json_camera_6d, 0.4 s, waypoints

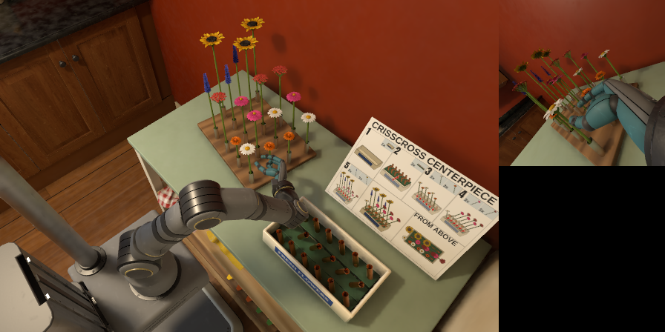R 36 -17 1062, -79 -39 48, 61 -62 49, 11, tips 12 23 104, 13 56 105, 5 37 62. Base. Camera 1017, -1 -58 -81
{"arm": {"position": [0.036, -0.017, 1.062], "rotation": [-0.108, -0.680, -0.725, 0.610, -0.622, 0.492], "gripper": 0.011, "thumb": [0.012, 0.023, 0.104], "index": [0.013, 0.056, 0.105], "middle": [0.005, 0.037, 0.062]}, "base": [0.000, 0.000, 0.000]}

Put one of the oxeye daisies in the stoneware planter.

{"arm": {"position": [0.000, -0.035, 1.081], "rotation": [-0.117, -0.679, -0.724, 0.611, -0.625, 0.487], "gripper": 0.011, "thumb": [0.012, 0.023, 0.104], "index": [0.013, 0.056, 0.105], "middle": [0.005, 0.036, 0.063]}, "base": [0.000, 0.000, 0.000]}
